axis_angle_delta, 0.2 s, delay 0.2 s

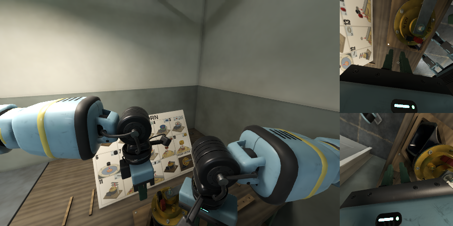R 401 -78 99, 0 0 -100, 45 89 0, 18. L 468 81 139, 0 0 -100, -91 -41 0, 18. Base. Camera 222 2 466, 94 0 -35, 0 -100 0

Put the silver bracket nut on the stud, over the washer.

right position: -0.2 -0.1 0.1; rotation: 0.52 -0.82 -0.24 0.2
left position: -0.2 -0.2 0.1; rotation: 0.54 -0.84 -0.05 0.2
base: -2.8 -1.5 0.1
